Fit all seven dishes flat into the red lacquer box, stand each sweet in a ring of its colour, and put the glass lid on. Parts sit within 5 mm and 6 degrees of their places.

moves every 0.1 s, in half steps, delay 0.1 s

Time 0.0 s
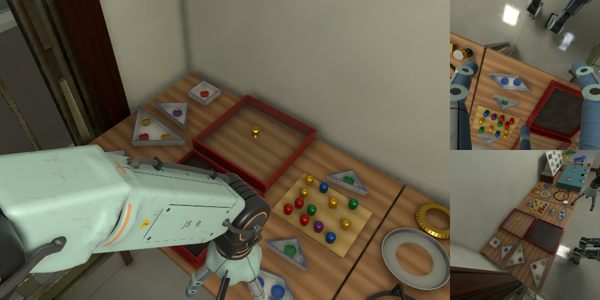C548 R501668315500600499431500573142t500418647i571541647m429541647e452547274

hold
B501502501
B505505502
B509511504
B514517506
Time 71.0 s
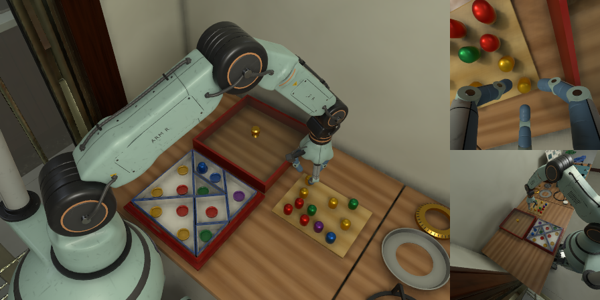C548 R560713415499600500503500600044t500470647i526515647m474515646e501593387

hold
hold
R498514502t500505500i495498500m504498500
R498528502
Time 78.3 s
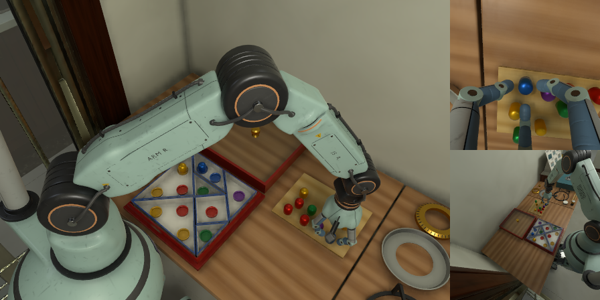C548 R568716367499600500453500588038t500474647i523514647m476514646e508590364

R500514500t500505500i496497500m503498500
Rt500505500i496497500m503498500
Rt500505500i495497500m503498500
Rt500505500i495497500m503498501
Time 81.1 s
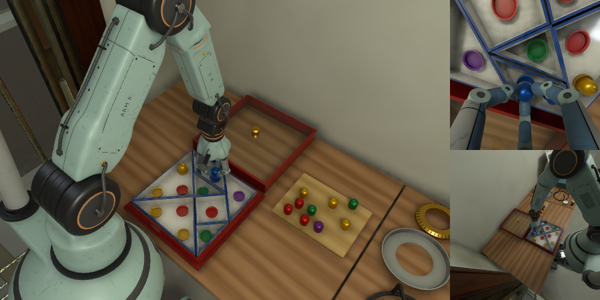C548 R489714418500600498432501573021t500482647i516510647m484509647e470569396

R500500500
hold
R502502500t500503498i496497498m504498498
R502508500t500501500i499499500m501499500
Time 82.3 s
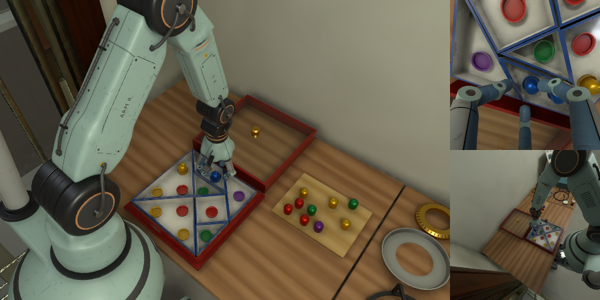C548 R493711415500600499432500574046t500470647i526516646m472516646e471567393

R608494436m502499500
R608500436498504500500
R610500434498506500500
R610500434500506500500
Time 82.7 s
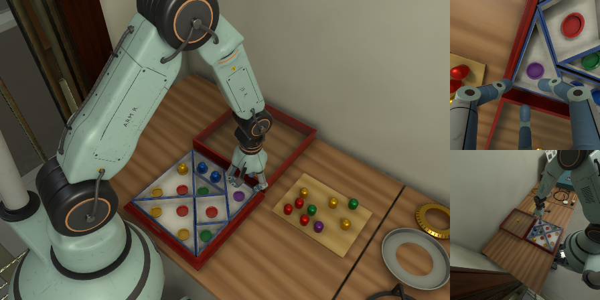C548 R516709402499600500435500576045t500470647i526515646m474515646e481568383

R610500436500506498500
R612502434498506498500
R608502436498506498500
R602506439
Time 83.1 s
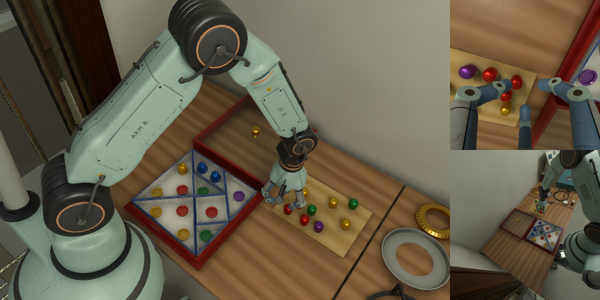C548 R540709388499600500439499579045t500470647i526515646m474515646e493574375

R592510445500504498500
R565520461
R539526477
R516520493
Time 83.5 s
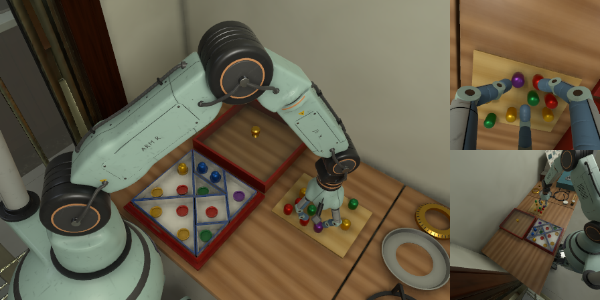C548 R559711376499600500441499581045t500470647i526515646m474515646e503583369

R504506500
hold
hold
R500514500500502500500t500505500i496498500m503498500
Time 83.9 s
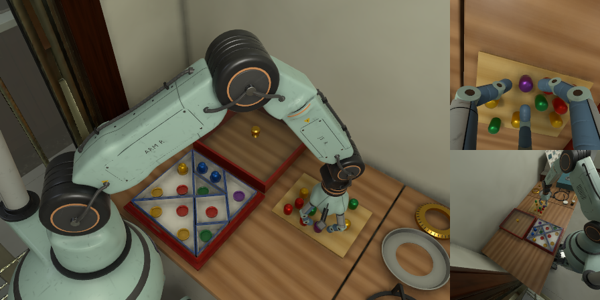C548 R561714375499600500441500581045t500470647i526515646m474515646e504585368

R500528498
R498530500t500505500i496498500m503498500
R498524500t500505500i496498500m503498500
R498514500t500505500i496498500m503498500
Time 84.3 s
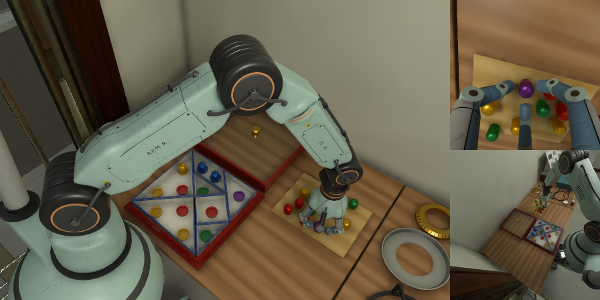C548 R561718375499600500442500581037t500474647i523513646m477514646e506588369

Rt500505500i496497500m503498500
Rt500505500i496497500m504498500
Rt500505500i496497500
Rt500505500i496498500m504498500
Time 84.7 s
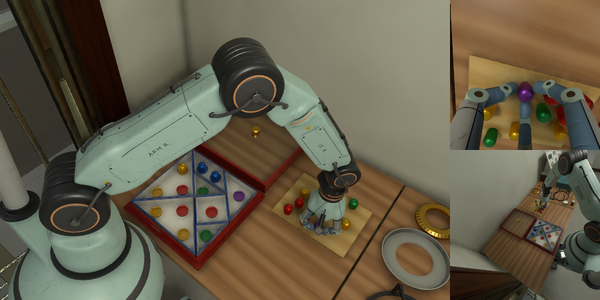C548 R561720375499600500442500581027t500480647i519511647m480512646e507589369

R502498500t500503500i498499500m504498500
R500482500t500502499i497498499m502499499
R496462502t500505497i493496496m506496497
R481444509t500504498i494497497m504497498
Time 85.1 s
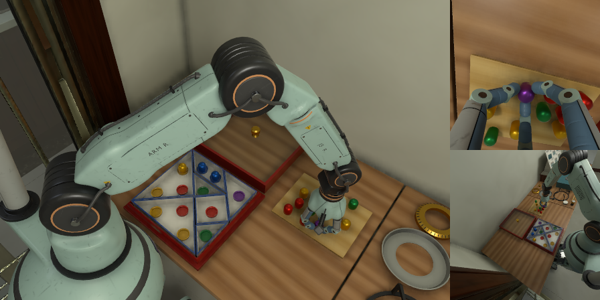C548 R561719375499600500442500581023t500483647i517510647m482511647e506588369

R461436519
R434448531
R413470542m504497498
R401488547t500504498i495497497m505497497
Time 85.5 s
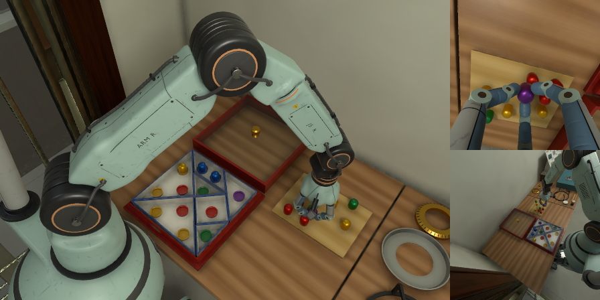C548 R552707379500600500442500581022t500483647i516509646m482510646e497577370

R395496549i494497497m506497497
R393500551t500505497i494496497
R393500551500502502500t500505498
R399504547
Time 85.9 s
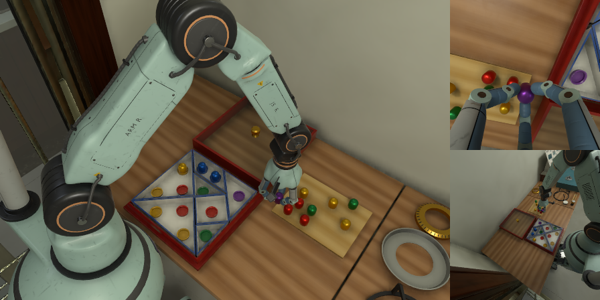C548 R530705390500600499442501581021t500483646i516509646m482510646e486568376

R407512543
R426528535
R451540523
R473542514
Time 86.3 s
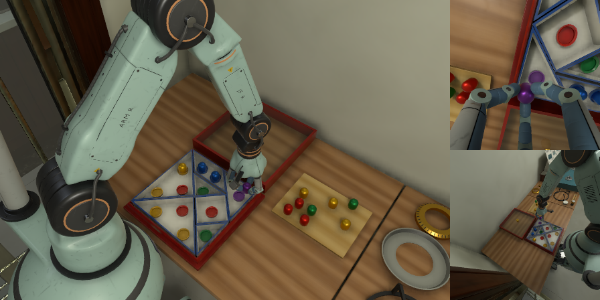C548 R510708399500600499443501582021t500484646i516509646m482511646e478566382

R490536505
R498522500
R500506500
hold
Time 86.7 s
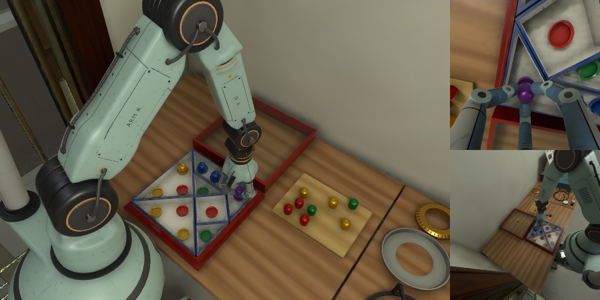C548 R507715401499600499442500582021t500484646i516509646m482511646e481570387

hold
R500508500t500504498i495498498m504497498
R502514498t500501499i498499499m501499499
R502510498t500499500i501500500m499501500
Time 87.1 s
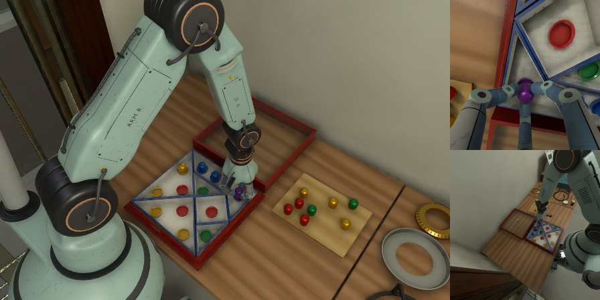C548 R507716401499600499442500582021t500483646i516509646m482511646e482571387

R502500500t500497500i503501500m497502500
R504482500t500495500i505502500m496503500
R514464499t500488500i509506500m491505500
R550462495498498498500i507505500m494503500
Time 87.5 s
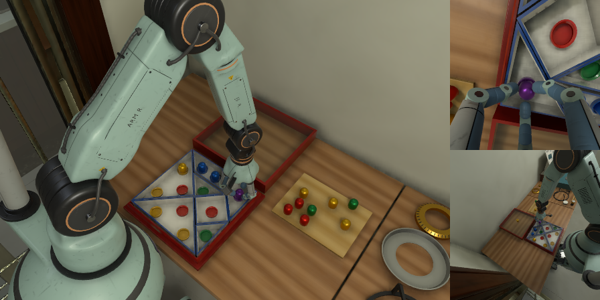C548 R508715401499600499443500582030t500479646i520511646m479513646e482571387

R586470492498496498500
R612484490498494498500
R622494490498494498500
R626500489496494496500
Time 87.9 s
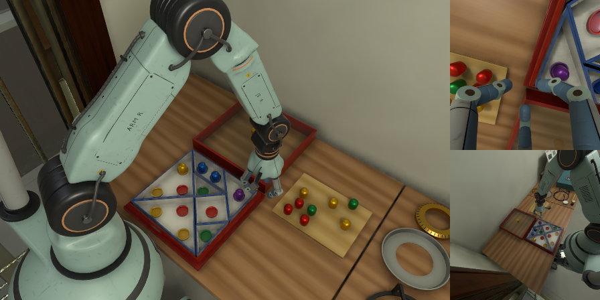C548 R527709399500600498440502580044t500470646i526515646m474515646e485570382

R624500489496494496500
R626500489498494496500
R624500491498494496500
R626502491496494496500
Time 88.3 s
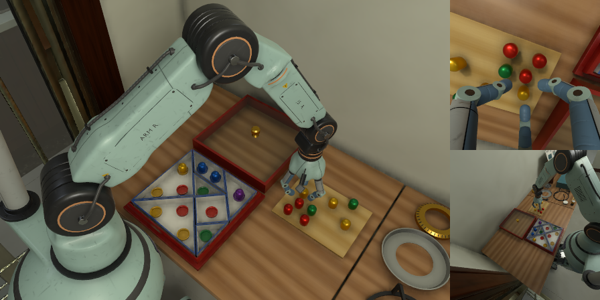C548 R554709396502600496436504577044t500470646i526515646m474515646e496580380

R624502489496494494500
R618504490498494494500
R606510493498494496500
R574518495
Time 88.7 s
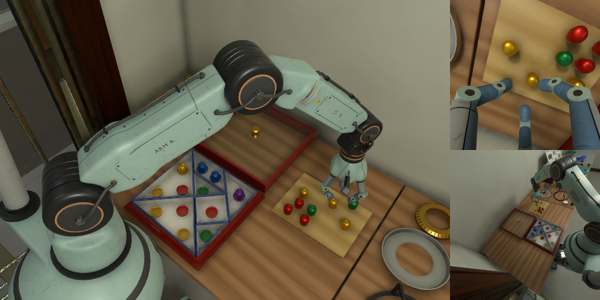C548 R580710394504600493433508574044t500470646i526515646m474515646e507596378

R544524497500498498500
R520516499
hold
R500500502
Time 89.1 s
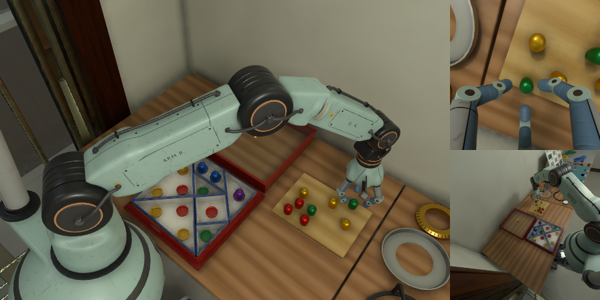C548 R589714393505600493432508573044t500470646i526515646m474515646e513608377

R500500502500500498500
hold
R500500500
R498504500t500504500i496498500m503498500
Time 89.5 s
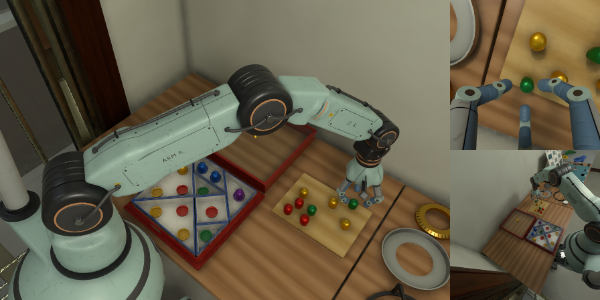C548 R589714394505600493432509573044t500470646i526515646m474515646e513608377

R500514500
R500526502t500504500
R500530502t500504500i496498500m503498500
R500526500t500504500i496498500m503498500
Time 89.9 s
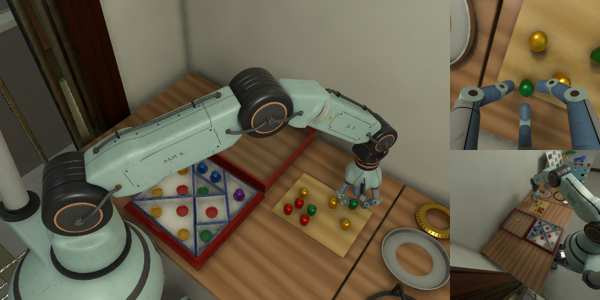C548 R589718394505600493432509573037t500474646i522513646m477514646e514610377

R502514500t500504500i496498500
R500506500t500504500i496498500m503498500
Rt500504500i496498500m503498500
Rt500504500i496497500
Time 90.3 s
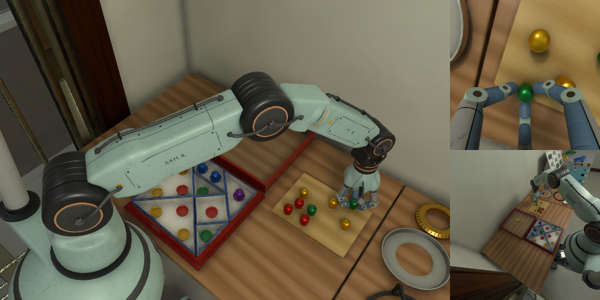C548 R589720394505600493432509573028t500479646i518511646m480511646e514612377

Rt500504500i496497500m503498500
R500496500t500499500i501500500m503498501
R500480500t500499500m501500501
R496458500t500504498i495496497m503499498
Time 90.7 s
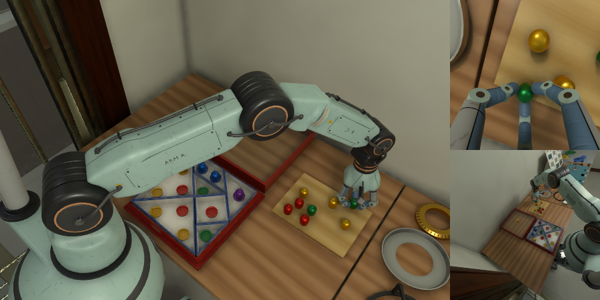C548 R589720394505600493432509573024t500480647i517510647m482510647e514612377

R474438502502510500500t500506498i493496497m504498497
R444434506502522502500t500505499i494497498m503498498
R412450510500532502500i495497498m504498498
R391476512500542502500t500504498i494496498
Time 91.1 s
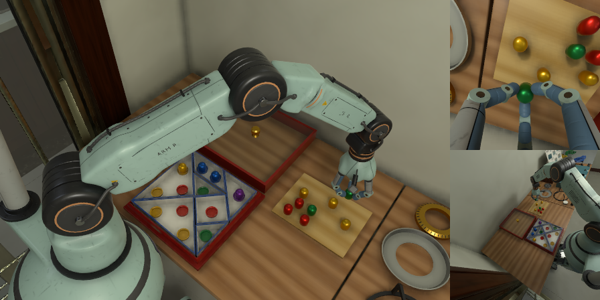C548 R581707395505600494440508580022t500482647i516510646m482510646e509599377

R379490512502548502500t500505498i494495497m505497498
R373496513502548502500i493495497m506497498
R371500513500548502500t500505498
R373500513500548502500
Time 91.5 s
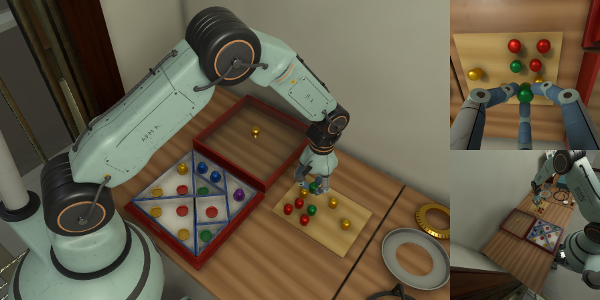C548 R554705397503600493471507595022t500482647i516510646m482510646e497582380

R373500515500550504500
R371500513500550504500
R373500513500550502500
R375500515500548502500
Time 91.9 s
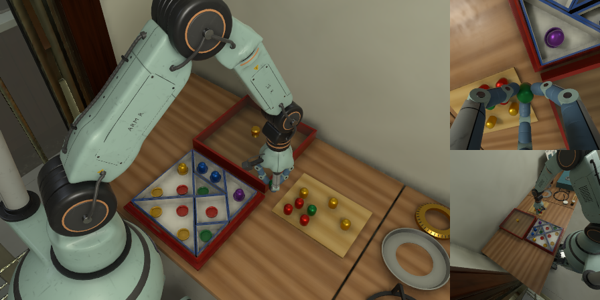C548 R527705400500600493507507599022t500482647i516510646m483510646e485571382

R375500515498548504500
R375502513498548504500
R379504512498548502500
R385510512498544502500
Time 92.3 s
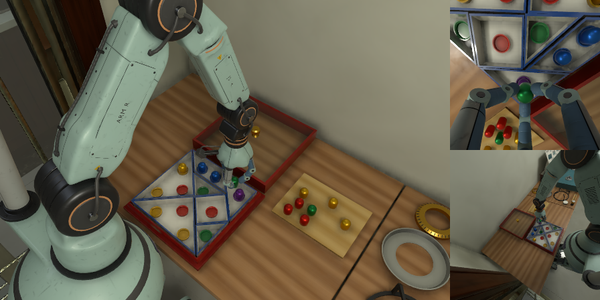C548 R499705403497600492542508590022t500482647i516510646m483510646e473564385

R406524510498536502500
R430540509500526502500
R462546507500514502500
R484540503500506502500
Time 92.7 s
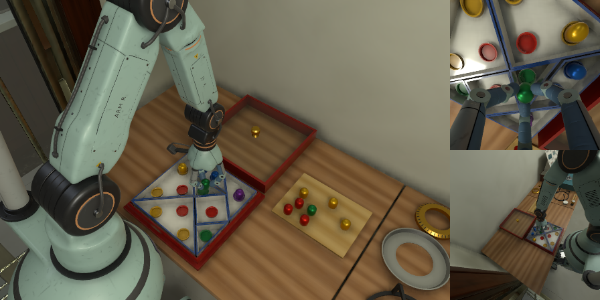C548 R481711405495600492562509578022t500482647i516510646m483510646e468564390

R496524500i494496497m504498498
Rt500504499i495497498m503499499
hold
hold
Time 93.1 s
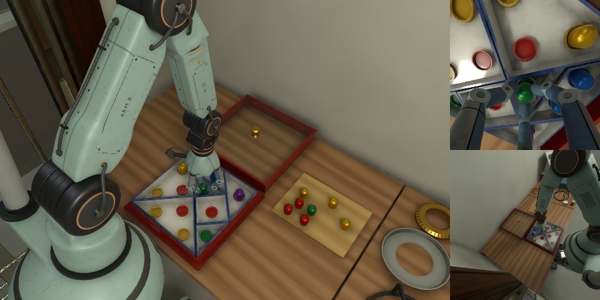C548 R480715405494600492563510577022t500482647i515510647m482510646e470568394

R500508502t500502499i497498499m502499499
R500514504t500500499i500499500m500499500
R500510502t500498500i502501500m498501500
R500500500t500496500i504502500m496502500
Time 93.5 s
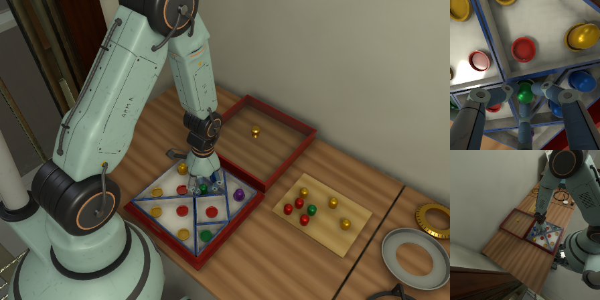C548 R480717405494600492563510577023t500481647i516510647m481510647e471569395

R504480502t500488500i510505500m491506500
R512464505i509505500m493505500
R545458515502500498500t500493500i506503500m496503500
R580464529
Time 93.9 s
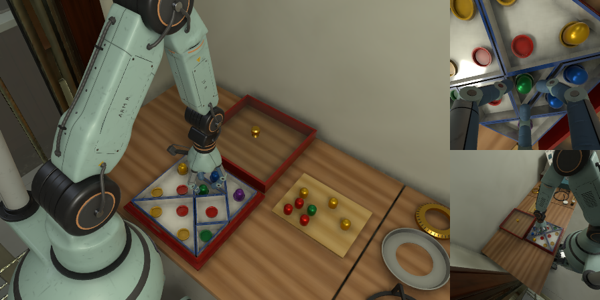C548 R482712406494600493563509577043t500470647i525515647m474515647e469566393

R603480537502500498500
R613494540504500498500
R617500542504500496500
R621500544504500496500
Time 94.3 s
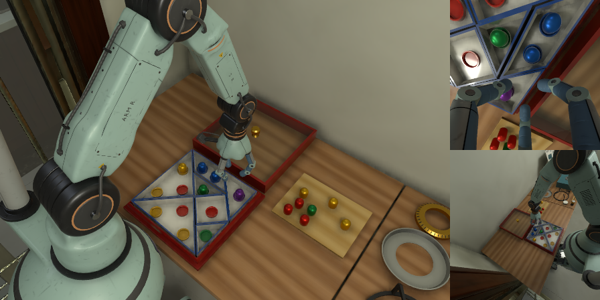C548 R505708414495600495563507577044t500470647i526515647m474515647e475568390

R621500544504500496500
R619500542504500496500
R613502540504500496500
R601506537504500496500
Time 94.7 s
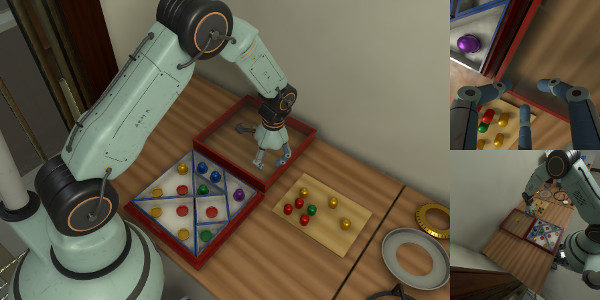C548 R531708424497600497564504577044t500470647i526515647m474515647e485578392

R576514527504500496500
R547518517
R521512509
hold
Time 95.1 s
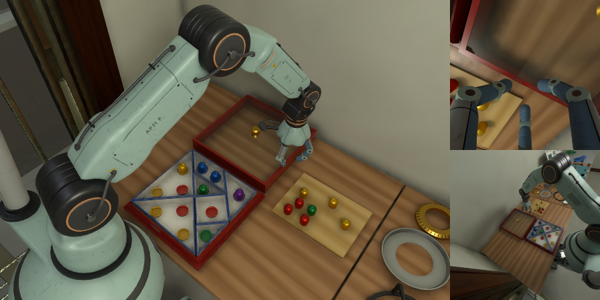C548 R546711429499600499564502577044t500470647i526515647m474515647e493588394

R500500500
hold
B499499500
B493495500
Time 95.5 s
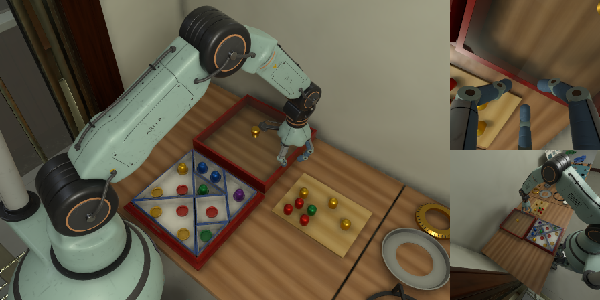C548 R546711429499600499564501577044t500470647i526515647m474515647e493589394

B482488500
B470480499
B460474499
B454470499
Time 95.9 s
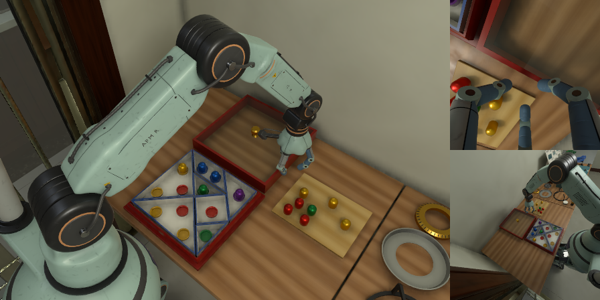C548 R545711418499600499564501577044t500470647i526515647m474515647e493589386

B453469499
R500500500 B456472499
B463476499
B475483499
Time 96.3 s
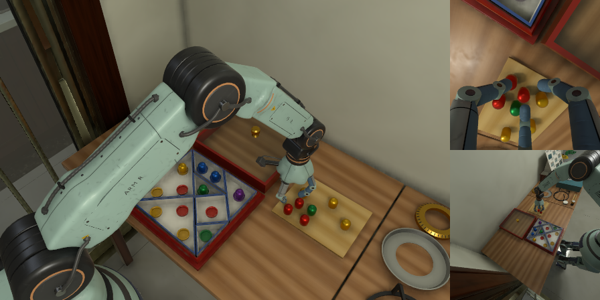C548 R542711394499600499564501577044t500470647i526515647m474515647e490589362

B487491499
hold
hold
hold
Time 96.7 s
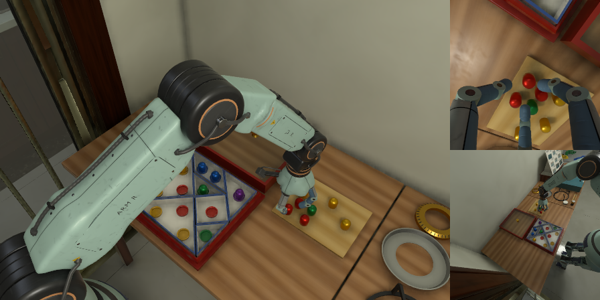C548 R542711388499600499564501577044t500470647i526515647m474515647e489589353

hold
hold
hold
hold
R500520504500498500500t500506500i495497500m504498500
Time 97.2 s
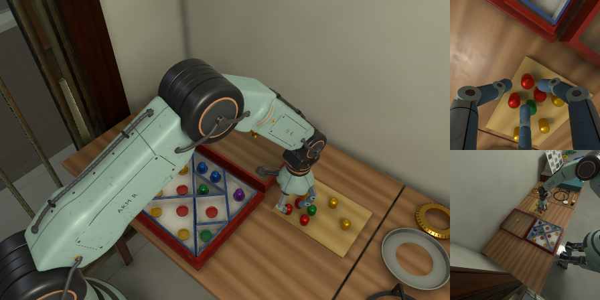C548 R542711388499600499564501577044t500470647i526515647m474515647e489589354

R498538506
R498544506t500506500i495497500m504498500
R500534502t500506500i495497500m504497500
R500520500t500506500i495497500m504497500
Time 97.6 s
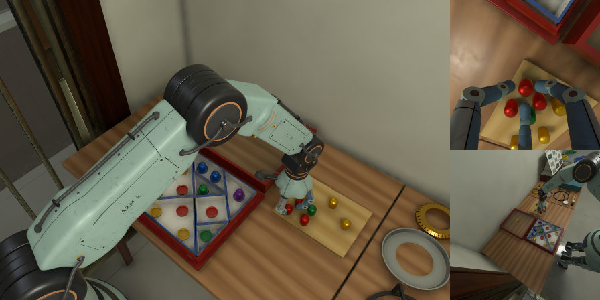C548 R542718389499600499563501577035t500475647i521513647m477513647e491593356

Rt500506500i495497500m504497500
Rt500506500i495497500m504498500
Rt500506500i495497500m504498500
Rt500502499i497498498m502499499
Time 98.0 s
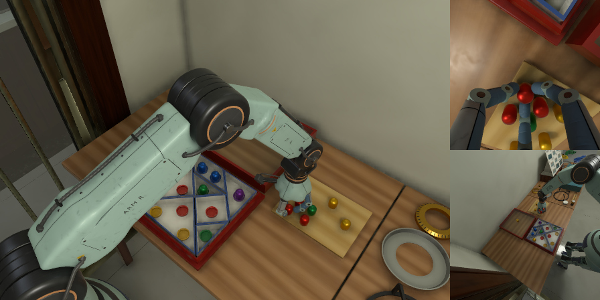C548 R541720389499600499563501577024t500482647i517510647m481511647e491595356

R500496500t500505497i493495496m507496497
R500480500t500506496i492495495m508495496
R496460500m507496497
R474442504500498500500
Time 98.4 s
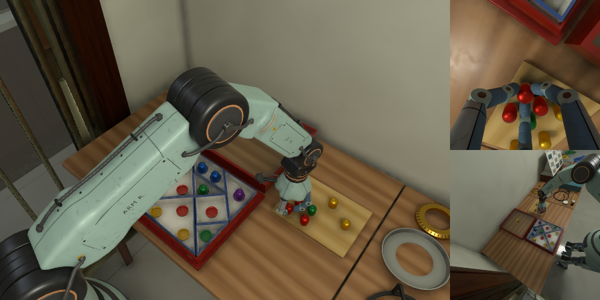C548 R542718389499600499563501577022t500483647i516509647m482510647e491593356

R449434512500496500500
R419450520500496500500t500505498
R397474523500496500500
R384490526500494502500
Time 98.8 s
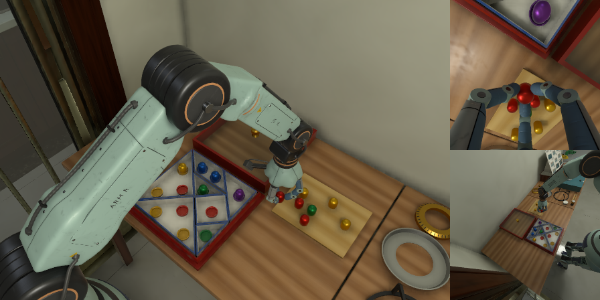C548 R531706391500600500562500579021t500483646i515509647m482510647e482582355

R380498528498494502500
R378500529498494502500
R380500526500494500500
R380500526
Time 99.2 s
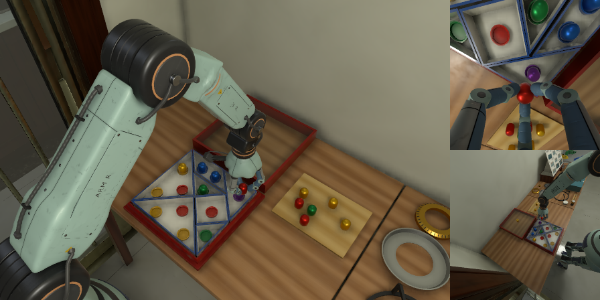C548 R505705397500600499558501581021t500483647i515509647m482510647e470573358

R380500526500496502500
R384504526500494502500
R392510526500494502500
R411524520500496502500
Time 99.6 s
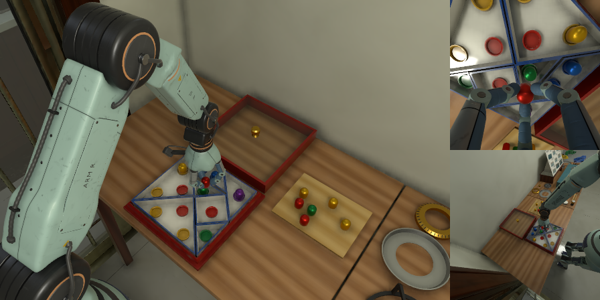C548 R480705403501600499555500583021t500483647i515509647m482510647e458569362

R437540514500498502500
R466544508
R488538503
R496524500
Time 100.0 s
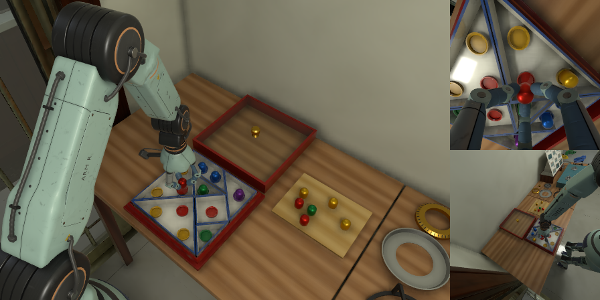C548 R465712406500600499553501584021t500483647i515509647m482510647e452573368

hold
hold
hold
R500508500t500503499i497498498m504498498
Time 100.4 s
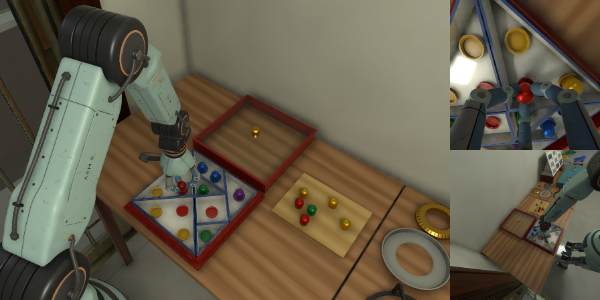C548 R464715406500600499554501584021t500483647i515509647m482510647e453575370

R500514500t500501500i499500500m501500500
R500510500t500498500i502501500m498501500
R502500500t500496500i503502500m496502500
R504484500t500488499i509505499m490506500
